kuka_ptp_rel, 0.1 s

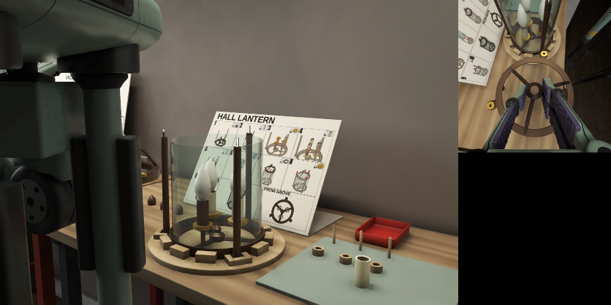R joints -73 103 63 98 41 107 71, 602 63 230, -20 -45 -87, -91 41 -1, 27. Torso joints 609. Base. Camera -378 -348 367, 98 12 -18, 12 -99 0

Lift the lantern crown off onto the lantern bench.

PTP_REL {A1 -1.25, A2 -1.76, A3 1.38, A4 2.30, A5 1.76, A6 -1.77, A7 -0.08}
GRIP(19.1)
